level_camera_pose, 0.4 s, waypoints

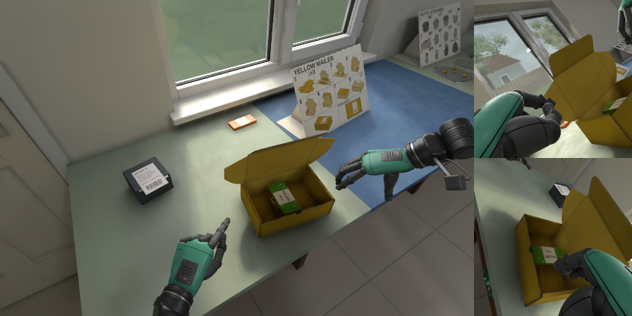R 312 505 388, -5 100 2, -95 -6 30, 96, tips 16 -13 123, 21 106 124, 4 106 125, -13 107 122, -28 105 102. L -58 548 268, 24 67 70, -23 74 -63, 0, tips 33 -80 95, 28 -108 123, 5 -39 68, -9 -37 62, -22 -36 57. Base. Camera 679, -1 70 71, 100 2 0
R578626347495600502405494530096t500500500i500500500m500500500r500500500l500500500 L485637317524567570477574437000t500500500i500500500m500500500r500500500l500500500 B500500500

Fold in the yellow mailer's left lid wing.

R578626347495600502405494530077t560566483i504531480m500530490r498517492l496507495 Lt500502500i500498499m500499496r500499497l501499498
